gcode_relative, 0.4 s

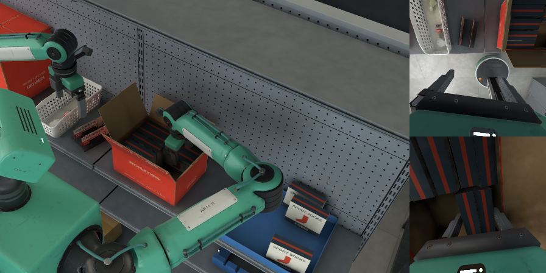R 621 -70 98, 21 1 -98, 98 -2 21, 73. L 445 234 275, 0 0 -100, -20 -98 0, 110. Base. Camera -235 -583 1182, 63 32 -71, 53 -84 9

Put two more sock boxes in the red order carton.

T1 G91 G1 X-1.6 Y0.1 Z6.3 A0.0 B0.0 C0.0 S72.8
